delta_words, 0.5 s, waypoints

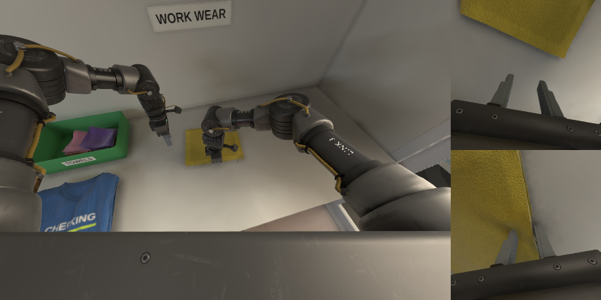R -46 653 391, -2 99 14, 15 14 -98, 30. L -267 561 438, 4 99 -13, 31 -14 -94, 43. Base. Head 0 56. Camera 668, 0 83 56, 100 0 0

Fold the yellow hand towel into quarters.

R left 1 down 2 away 8 tipaway 6 tipleft 1 close 20 L right 0 B500500500
